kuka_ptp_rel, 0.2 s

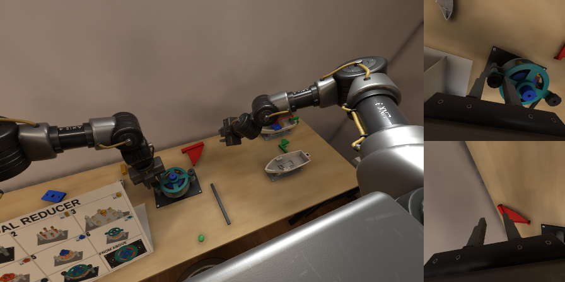R joints 91 45 -120 110 -29 -37 56, 601 -257 154, 62 16 -77, -78 16 -60, 37. L joints 87 9 -109 92 -71 -4 1, 495 72 110, 0 -1 -100, 14 -99 1, 36. Torso joints 818. Base. Camera 124 -28 712, 62 -23 -75, -35 -94 0

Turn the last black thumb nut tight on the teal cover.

R: PTP_REL {A1 -0.35, A2 -0.11, A3 -0.05, A4 -0.24, A5 0.37, A6 -0.11, A7 -0.28}
L: PTP_REL {A1 -0.57, A2 0.09, A3 0.36, A4 -0.75, A5 -0.30, A6 0.11, A7 22.77}
SET_torso({t1 2.6})
